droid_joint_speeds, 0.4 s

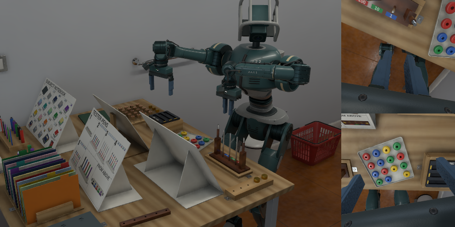R joints 106 32 -87 70 -80 106 -139, 544 -201 306, -1 0 -100, 0 -100 0, 110. L joints 110 32 -98 107 108 -88 -109, 409 95 231, -2 -1 -100, -4 -100 1, 20. Torso joints 398. Base. Camera 1981 1119 994, -69 -61 -38, -66 75 -1

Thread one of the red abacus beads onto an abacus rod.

[0.00, -0.01, 0.00, -0.02, 0.00, 0.00, 0.00, 0.00, 0.00, 0.01, 0.00, -0.01, 0.00, 0.00, -0.01, 0.82, 0.000, -0.148, -0.137, 0.008]
